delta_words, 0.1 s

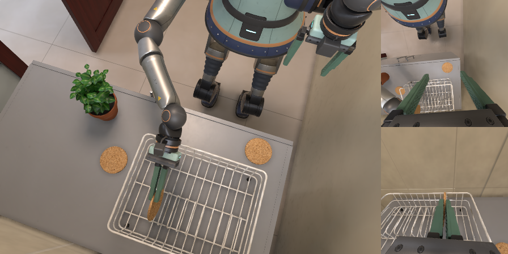R -97 765 48, -24 42 -88, -94 13 32, 5. L 277 557 337, 0 100 0, 95 0 -32, 80. Camera 1789, 0 95 31, 100 0 0

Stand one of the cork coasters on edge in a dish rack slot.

R left 1 down 6 near 3 tipaway 0 close 5 L right 0
